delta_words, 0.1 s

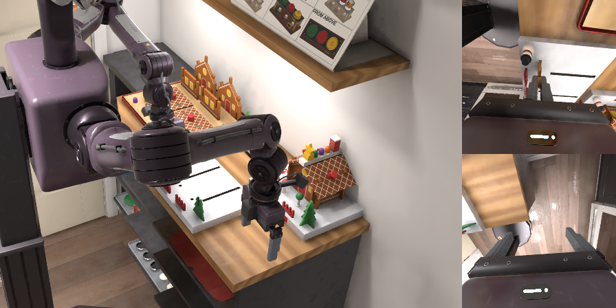R 121 977 1014, 0 100 0, 45 0 -89, 110. L -110 1088 1419, 19 94 -28, 84 0 54, 5. Base. Camera 1169, 3 59 80, 100 -6 0

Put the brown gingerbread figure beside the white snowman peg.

R right 0 tipaway 0 L right 1 down 1 away 1 tipaway 0 open 10 B500500500
